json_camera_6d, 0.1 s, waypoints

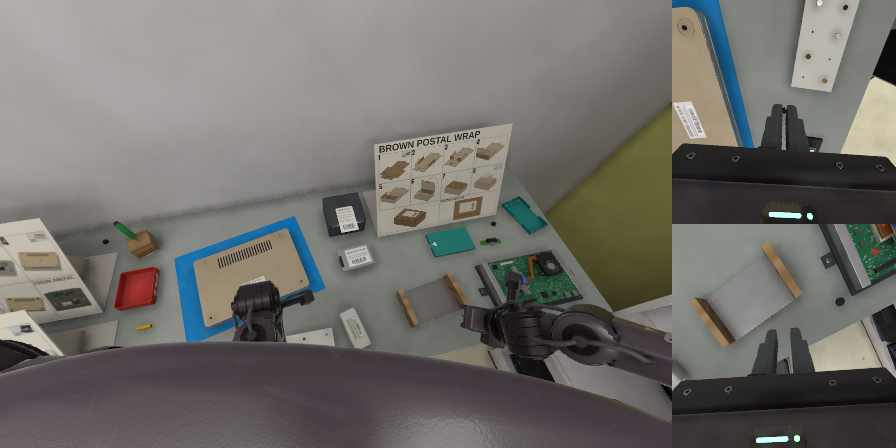R 322 216 658, 7 20 98, 98 16 -10, 14. L -143 250 689, -1 53 85, 24 83 -51, 4. Base. Camera 812, 0 -52 -85
{"right": {"position": [0.322, 0.216, 0.658], "rotation": [0.181, -0.965, 0.188, 0.981, 0.165, -0.100], "gripper": 0.014}, "left": {"position": [-0.143, 0.250, 0.689], "rotation": [0.972, -0.197, 0.129, 0.235, 0.827, -0.511], "gripper": 0.004}, "base": [0.000, 0.000, 0.000]}

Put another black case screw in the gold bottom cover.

{"right": {"position": [0.323, 0.216, 0.658], "rotation": [0.179, -0.965, 0.191, 0.982, 0.163, -0.100], "gripper": 0.014}, "left": {"position": [-0.149, 0.240, 0.682], "rotation": [0.997, -0.063, 0.040, 0.075, 0.847, -0.526], "gripper": 0.000}, "base": [0.000, 0.000, 0.000]}
